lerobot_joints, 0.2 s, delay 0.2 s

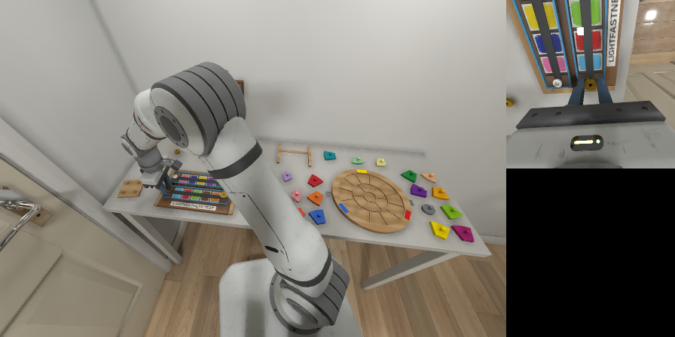R joints -45 32 98 0 49 -30, 450 392 870, 1 1 -100, -97 25 -1, 23. Torso joints 415. Base. Camera 0 138 1444, 65 -10 -75, -15 -99 0
{"j1.pos": -45.2, "j2.pos": 32.1, "j3.pos": 98.4, "j4.pos": -0.2, "j5.pos": 48.9, "j6.pos": -30.1, "grip.pos": 21, "t1.pos": 415.2, "forward.pos": 0.0, "left.pos": 0.0, "turn_left.pos": 0.0}

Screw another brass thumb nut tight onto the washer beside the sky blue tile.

{"j1.pos": -45.1, "j2.pos": 32.2, "j3.pos": 98.3, "j4.pos": 0.1, "j5.pos": 49.1, "j6.pos": 21.2, "grip.pos": 12, "t1.pos": 415.2, "forward.pos": 0.0, "left.pos": 0.0, "turn_left.pos": 0.0}
